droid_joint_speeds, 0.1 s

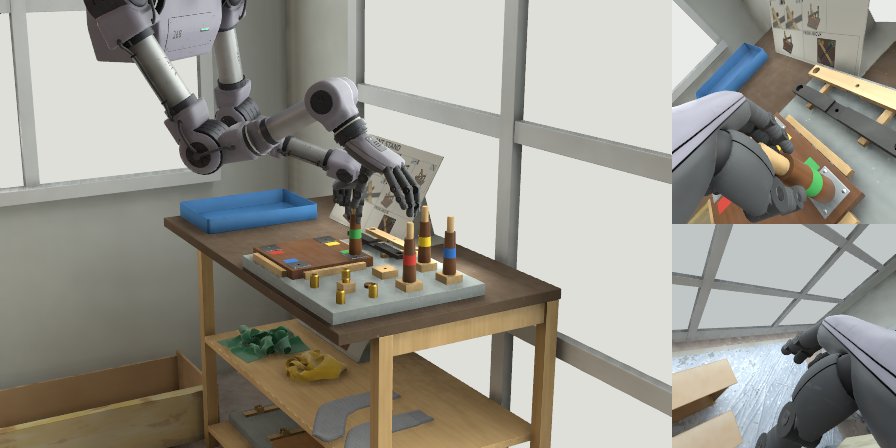R joints 22 -10 96 -10 -81 -1, 586 -210 1235, 0 0 -100, 100 0 0, 96, tips 15 -12 123, 26 105 124, 5 106 125, -16 106 122, -40 102 103. L joints -8 17 82 -13 -94 125, 277 497 1007, 1 0 -100, 56 -83 1, 35, tips 15 -22 124, 23 -72 125, 5 -71 125, -11 -40 66, -27 -37 59. Torso joints 791. Base. Camera 1164 -1990 1716, -34 90 -27, 94 35 0

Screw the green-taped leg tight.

[-0.01, 0.00, 0.01, 0.00, 0.00, 0.00, 0.00, 0.000, 0.000, 0.000, 0.000, 0.000, 0.000, 0.000, 0.000, 0.000, 0.000, 0.000, 0.000, 0.000, 0.000, 0.000, 0.16, 0.05, -0.15, 0.28, -0.27, 0.43, 0.64, 0.000, 0.000, 0.000, 0.000, 0.000, 0.000, 0.000, 0.000, 0.000, 0.000, 0.000, 0.000, 0.000, 0.000, 0.000, 0.000, 0.000, 0.000, 0.00]
